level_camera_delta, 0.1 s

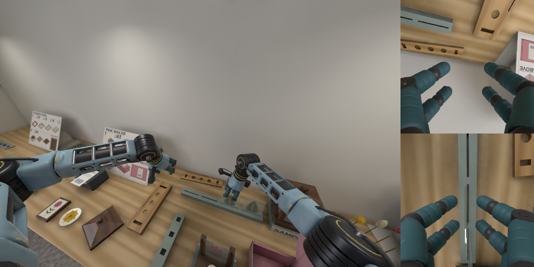R 142 576 412, -21 97 8, 34 0 94, 23, tips 19 -20 131, 19 19 131, -19 19 131, -19 -19 131. L -162 452 452, 6 88 47, -99 0 11, 41, tips 19 29 131, 19 -29 131, -19 -29 131, -19 29 131. Base. Head 21 30. Camera 1523, 0 51 86, 100 0 0

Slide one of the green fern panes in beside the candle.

R501500499500500500501t500500500i500500500m500500500r500500500 L501500500500500500501t500500500i500500500m500499500r500500500 B500500500
